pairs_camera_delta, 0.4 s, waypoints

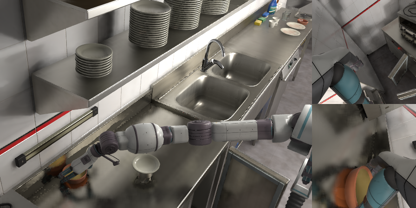R -397 332 1673, -51 44 74, -67 34 -66, 117, tips 21 -13 152, 30 129 153, 6 121 155. L 419 146 892, 0 74 67, 54 -56 63, 119, tips 21 14 152, 30 -130 154, 6 -130 154. Camera 1262, 9 -83 -55

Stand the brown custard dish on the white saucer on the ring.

R: position x=+3 y=-6 z=-3 rotation rx=+0.0 ry=+0.3 rz=+0.4 grip=-21 thumb thumb_x=+0 thumb_y=+33 thumb_z=+5 index index_x=-1 index_y=-23 index_z=+5 middle middle_x=+0 middle_y=-14 middle_z=-1 | L: position x=+0 y=+0 z=+0
